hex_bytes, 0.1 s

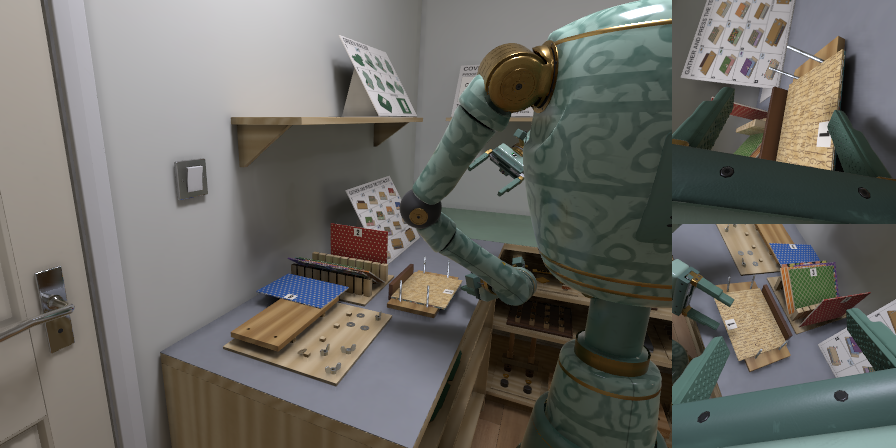R 452 177 1212, -81 50 -31, -57 -54 62, 110. L 354 415 1065, -29 19 94, 23 96 -13, 88. Base. Camera 507, 0 25 97, 100 0 0

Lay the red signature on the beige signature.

8008008008008008000007F97208437F07C479B8FE800800800
